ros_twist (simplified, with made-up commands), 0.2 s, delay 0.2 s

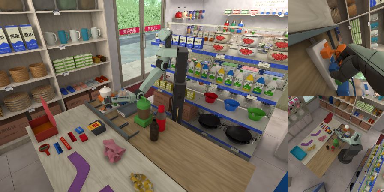R 656 186 60, -23 -53 -81, 84 -53 11, 15, tips 18 33 148, 20 79 150, 8 54 80, -13 50 72. Base. Camera 71 1627 1043, 11 -86 -49, -99 -12 -1

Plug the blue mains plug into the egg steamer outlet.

twist: {linear: {x: 0.009, y: 0.006, z: 0.145}, angular: {x: 0.28, y: 0.02, z: 0.21}}
gripper: {position: 0.029}
thumb: {thumb_x: 0.000, thumb_y: 0.006, thumb_z: 0.000}
index: {index_x: -0.003, index_y: -0.002, index_z: 0.000}
middle: {middle_x: 0.000, middle_y: -0.002, middle_z: 0.013}
ring: {ring_x: 0.000, ring_y: -0.002, ring_z: 0.006}
cmd_vel: {linear: {x: 0.000, y: 0.000}, angular: {z: 0.00}}
